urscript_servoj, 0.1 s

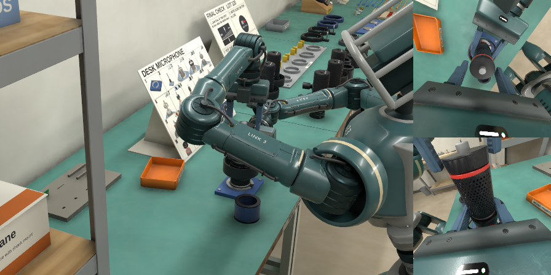R joints 81 33 -91 97 -25 43 -81, 405 74 97, -28 92 -26, 96 29 0, 53. L joints 110 27 -81 99 -69 105 -165, 405 78 193, 0 0 -100, -88 -48 0, 61. Torso joints 244. Base. Camera -403 1163 795, 59 -68 -43, -75 -66 3
servoj([1.4166, 0.5713, -1.5840, 1.6929, -0.4368, 0.7493, -1.4070]) # right
rq_move(132) # right
servoj([1.9168, 0.4735, -1.4103, 1.7276, -1.2045, 1.8276, -2.8857]) # left
rq_move(112) # left
set_torso([0.244])
set_base([0.000, 0.000, 0.0000])

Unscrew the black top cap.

rq_move(154) # right
servoj([1.9183, 0.4729, -1.4091, 1.7259, -1.2032, 1.8295, -2.8869]) # left
rq_move(202) # left
